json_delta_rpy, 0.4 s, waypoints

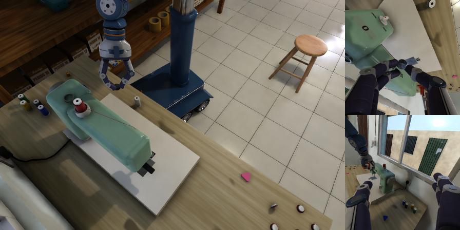R 556 -71 461, 56 82 -10, 81 -52 27, 126, tips 0 -75 146, 12 74 147, -12 74 147. L 553 415 284, 31 28 -91, -90 40 -18, 12, tips 0 15 144, 12 -17 146, -12 -12 145. Camera 708 879 813, -36 -41 -84, -78 62 3

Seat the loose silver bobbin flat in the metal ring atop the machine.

{"right": {"position": {"x": -0.2, "y": 0.2, "z": 0.0}}, "left": {"position": {"x": 78.3, "y": -25.5, "z": 51.5}, "rotation": {"roll": 0.1, "pitch": -0.4, "yaw": -5.7}, "grip": 0.00, "thumb": {"thumb_x": 0.0, "thumb_y": -3.0, "thumb_z": -1.0}, "index": {"index_x": 0.0, "index_y": 5.0, "index_z": -1.9}, "middle": {"middle_x": 0.0, "middle_y": 0.9, "middle_z": 0.0}}}
